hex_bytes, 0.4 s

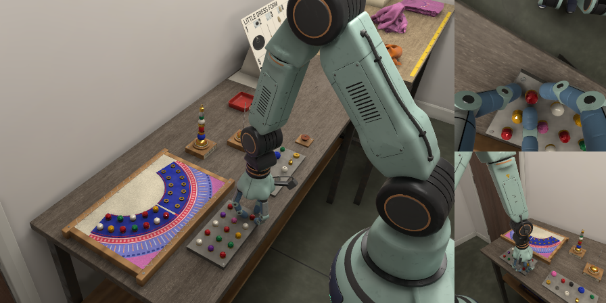R 109 818 763, 1 100 -1, -53 0 -85, 25, tips 0 -20 146, 18 10 146, -18 10 147. Base. Camera 1646, 3 62 78, 100 -5 0

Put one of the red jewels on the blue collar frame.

80380F818800800800D278008008008008008008068017F1800800800
